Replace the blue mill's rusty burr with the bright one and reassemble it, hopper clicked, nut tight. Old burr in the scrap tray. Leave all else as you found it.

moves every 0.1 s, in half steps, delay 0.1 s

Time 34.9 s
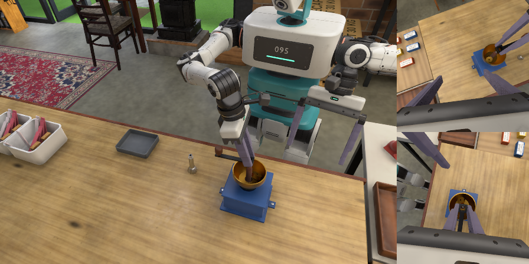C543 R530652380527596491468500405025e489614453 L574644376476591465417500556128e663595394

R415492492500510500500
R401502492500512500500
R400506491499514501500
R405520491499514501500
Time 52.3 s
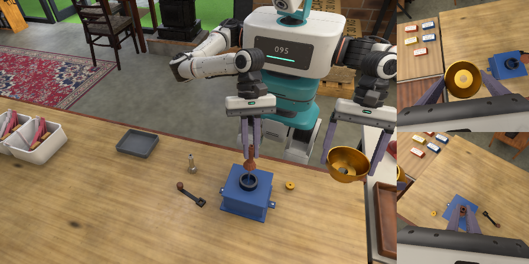C543 R531645378502589455400500497016e482617457 L591646364483591461408500539102e675601398

R441468534501514501500
R420496550500518500500
R411510556500520500500e435508557
R411510556501520501500e440496564
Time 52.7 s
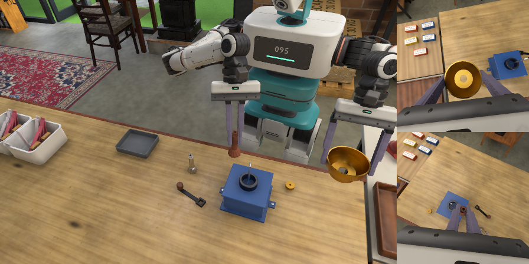C543 R517640386497589455400500507016e475614463 L591646364483591461408500539102e675601399

R413508557503520500500e445500564
R413508557501520499500e451510564
R411508556500520500500e457508567
R410512557501522501500e459508570
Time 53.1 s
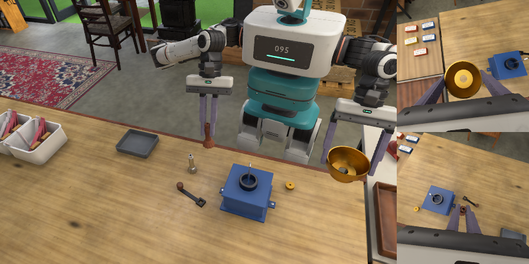C543 R498642398490589456403500522016e462615477 L591646364483591461408500539102e675600399

R413510557501522501500
R413506557500520500500
R413508557500520500500
R411508556501520501500
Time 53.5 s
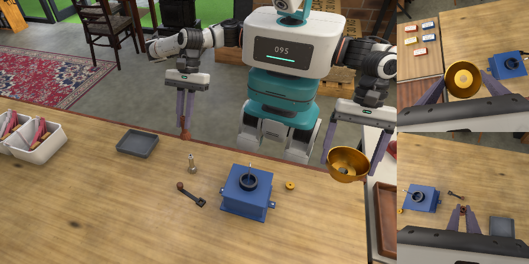C543 R478644411483589458407500538016e454617494 L591646364483591461408500539102e675601399

R411508556503520500500
R411508556500520500500
R413508557500522500500
R413508557501522501500
